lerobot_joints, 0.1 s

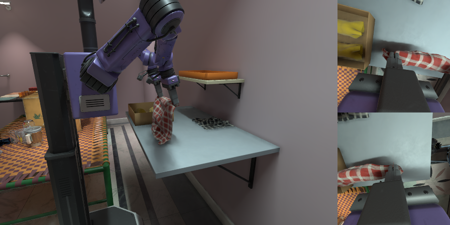R joints 140 43 55 134 -57 -79 104, 397 -127 1018, 29 0 -96, 0 -100 0, 3. L joints 139 34 58 130 -55 -75 107, 396 86 1017, 28 0 -96, 0 -100 0, 2. Torso joints 740. Base. Camera 57 -903 1191, 36 90 -26, 93 -37 -1
{"right_j1.pos": 140.1, "right_j2.pos": 43.3, "right_j3.pos": 55.2, "right_j4.pos": 134.3, "right_j5.pos": -57.0, "right_j6.pos": -78.7, "right_j7.pos": 103.5, "right_grip.pos": 3, "left_j1.pos": 139.2, "left_j2.pos": 33.7, "left_j3.pos": 57.7, "left_j4.pos": 130.4, "left_j5.pos": -54.9, "left_j6.pos": -75.4, "left_j7.pos": 106.9, "left_grip.pos": 2, "t1.pos": 739.6, "forward.pos": 0.0, "left.pos": 0.0, "turn_left.pos": 0.0}

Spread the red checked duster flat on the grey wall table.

{"right_j1.pos": 133.6, "right_j2.pos": 41.3, "right_j3.pos": 53.0, "right_j4.pos": 131.3, "right_j5.pos": -68.7, "right_j6.pos": -74.5, "right_j7.pos": 104.7, "right_grip.pos": 0, "left_j1.pos": 133.6, "left_j2.pos": 31.8, "left_j3.pos": 54.7, "left_j4.pos": 128.2, "left_j5.pos": -67.2, "left_j6.pos": -71.4, "left_j7.pos": 109.1, "left_grip.pos": 0, "t1.pos": 739.8, "forward.pos": 0.0, "left.pos": 0.0, "turn_left.pos": 0.0}
